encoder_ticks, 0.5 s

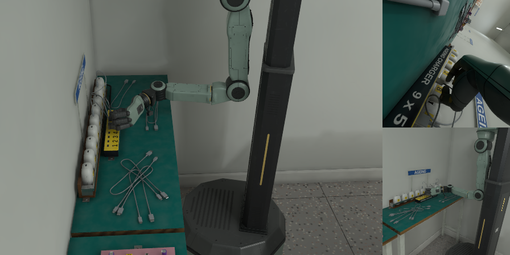R joints -8 -12 103 77 -49 -165, 541 226 70, 93 31 -19, -31 95 -1, 5, tips 22 39 128, 24 74 130, 8 52 88, -13 49 80. Torso joints 656. Base. Camera -9 1732 1114, 11 -82 -56, -99 -16 4
1959,1909,3222,2930,1493,173,5,22,39,128,24,74,130,8,52,88,-13,49,80,656,0,0,2048

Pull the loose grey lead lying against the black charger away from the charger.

1969,1915,3278,2900,1467,227,5,23,39,129,24,74,130,8,53,89,-13,49,80,656,0,0,2048
